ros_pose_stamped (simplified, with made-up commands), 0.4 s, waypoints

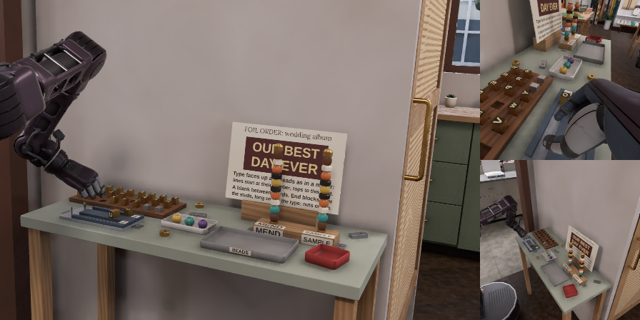R 475 6 62, 57 8 -82, 15 -99 0, 12, tips 13 22 105, 13 57 106, 6 36 63, -8 34 55, -18 33 50. Base. Camera -518 -985 462, 85 49 -21, 51 -86 5
pose: {position: {x: 0.4754, y: 0.0057, z: 0.0622}, orientation: {x: -0.951, y: -0.070, z: -0.301, w: 0.022}}
gripper: {position: 0.0121}
thumb: {thumb_x: 0.0126, thumb_y: 0.0217, thumb_z: 0.1045}
index: {index_x: 0.0132, index_y: 0.0568, index_z: 0.1056}
middle: {middle_x: 0.0056, middle_y: 0.0362, middle_z: 0.0626}
ring: {ring_x: -0.0082, ring_y: 0.0342, ring_z: 0.0550}
little: {little_x: -0.0178, little_y: 0.0330, little_z: 0.0499}
base: {forward: 0.0000, left: 0.0000, turn_left: 0.000}

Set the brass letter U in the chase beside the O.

pose: {position: {x: 0.4754, y: 0.0068, z: 0.0620}, orientation: {x: -0.951, y: -0.072, z: -0.300, w: 0.021}}
gripper: {position: 0.0117}
thumb: {thumb_x: 0.0127, thumb_y: 0.0215, thumb_z: 0.1045}
index: {index_x: 0.0131, index_y: 0.0569, index_z: 0.1056}
middle: {middle_x: 0.0056, middle_y: 0.0360, middle_z: 0.0622}
ring: {ring_x: -0.0082, ring_y: 0.0342, ring_z: 0.0551}
little: {little_x: -0.0176, little_y: 0.0331, little_z: 0.0500}
base: {forward: -0.0033, left: 0.0333, turn_left: -0.190}
